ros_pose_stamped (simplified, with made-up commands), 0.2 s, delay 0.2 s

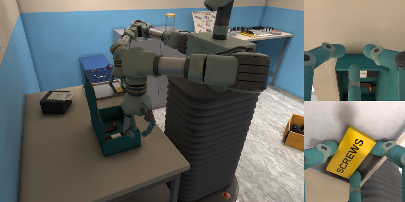R 396 -359 22, 0 0 -100, -100 0 0, 52, tips 0 -35 147, 29 18 147, -29 18 147. L 524 240 165, 0 0 -100, 86 50 0, 29, tips 0 23 146, 19 -12 146, -20 -11 146. Base. Camera 726 757 602, -38 -78 -50, -91 42 3
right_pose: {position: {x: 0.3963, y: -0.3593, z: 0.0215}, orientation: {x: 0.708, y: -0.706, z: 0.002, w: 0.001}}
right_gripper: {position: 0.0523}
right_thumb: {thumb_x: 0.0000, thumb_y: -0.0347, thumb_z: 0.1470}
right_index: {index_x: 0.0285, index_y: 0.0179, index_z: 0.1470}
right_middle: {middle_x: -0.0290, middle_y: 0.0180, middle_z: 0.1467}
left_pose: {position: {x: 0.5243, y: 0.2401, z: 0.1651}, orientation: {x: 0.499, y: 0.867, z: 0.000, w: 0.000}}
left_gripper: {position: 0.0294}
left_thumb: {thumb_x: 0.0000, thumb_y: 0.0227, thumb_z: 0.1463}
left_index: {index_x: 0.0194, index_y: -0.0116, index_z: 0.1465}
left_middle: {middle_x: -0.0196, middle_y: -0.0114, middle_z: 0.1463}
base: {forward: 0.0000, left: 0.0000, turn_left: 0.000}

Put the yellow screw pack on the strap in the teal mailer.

right_pose: {position: {x: 0.3963, y: -0.3588, z: 0.0276}, orientation: {x: 0.708, y: -0.706, z: 0.002, w: 0.001}}
right_gripper: {position: 0.0257}
right_thumb: {thumb_x: 0.0000, thumb_y: -0.0167, thumb_z: 0.1414}
right_index: {index_x: 0.0156, index_y: 0.0058, index_z: 0.1419}
right_middle: {middle_x: -0.0163, middle_y: 0.0060, middle_z: 0.1417}
left_pose: {position: {x: 0.5243, y: 0.2402, z: 0.1650}, orientation: {x: 0.499, y: 0.867, z: -0.001, w: 0.001}}
left_gripper: {position: 0.0297}
left_index: {index_x: 0.0195, index_y: -0.0122, index_z: 0.1462}
left_middle: {middle_x: -0.0197, middle_y: -0.0115, middle_z: 0.1463}
base: {forward: 0.0001, left: 0.0001, turn_left: 0.000}
